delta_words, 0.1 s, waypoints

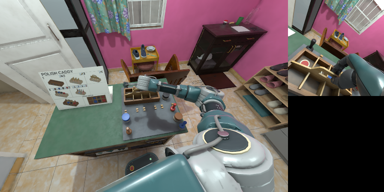R -23 568 463, 0 100 7, -7 -7 100, 6, tips 14 37 125, 24 57 126, 7 58 126, -11 43 56, -22 42 51. Base. Head -22 55. Camera 701, 0 82 57, 100 0 0

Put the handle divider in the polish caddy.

R up 10 tipleft 1 open 14t501493499i500507500m500507500r500499504l500499503 B500499500 E501500
